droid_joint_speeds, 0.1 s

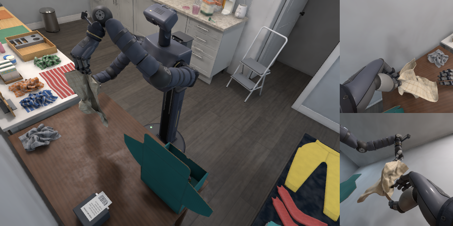R joints 22 28 -20 99 -32 41 86, 544 -72 303, 39 91 -13, 5 12 99, 41, tips 15 19 125, 21 75 125, 4 75 126, -13 76 122, -28 78 109. L joints 116 13 -64 70 71 -109 53, 568 54 553, -1 0 -100, -100 -4 1, 0, tips 15 -39 125, 21 -53 126, 3 -52 126, -13 -47 122, -27 -48 109. Torso joints 705. Base. Camera 868 768 1057, -55 -44 -71, -70 71 11

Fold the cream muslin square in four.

[0.09, -0.12, -0.11, -0.10, -0.05, -0.04, -0.06, 0.57, 0.000, 0.000, 0.000, 0.000, 0.000, 0.000, 0.000, 0.000, 0.000, 0.000, 0.000, 0.000, 0.000, 0.000, 0.000, 0.00, 0.00, 0.00, -0.01, 0.00, 0.01, -0.01, 1.00, 0.000, 0.000, 0.000, 0.000, 0.000, 0.000, 0.000, 0.000, 0.000, 0.000, 0.000, 0.000, 0.000, 0.000, 0.000, 0.000, 0.000, 0.000, 0.00]
